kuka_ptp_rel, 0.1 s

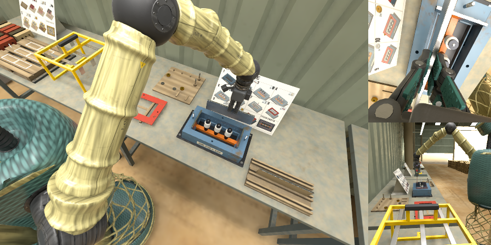R joints 142 -13 -6 92 15 -50 59, 808 -156 217, 1 -4 -100, -91 -42 1, 8. Torso joints 649. Base. Camera 249 -404 863, 39 42 -82, 78 -62 5

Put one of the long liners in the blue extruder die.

PTP_REL {A1 -0.54, A2 0.20, A3 0.67, A4 0.21, A5 -0.70, A6 0.93, A7 0.83}
GRIP(0.0)
SET_torso({t1 1.0})
